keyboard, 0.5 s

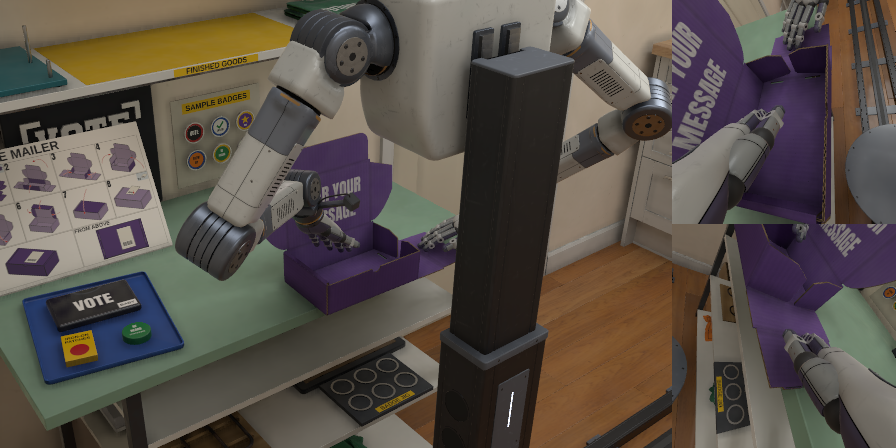R 307 961 1643, -5 100 1, -100 -5 2, 30, tips 56 104 74, 26 143 96, 4 154 102, -18 145 97, -40 123 85. L -13 869 1427, 3 97 -24, -35 -22 -91, 29, tips 55 -104 74, 26 -143 96, 4 -153 102, -18 -145 97, -40 -123 85. Base. Camera 1766, 0 47 88, 100 0 0

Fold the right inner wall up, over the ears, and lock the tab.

R> x15 L> d19 f48 w4 k3 q7
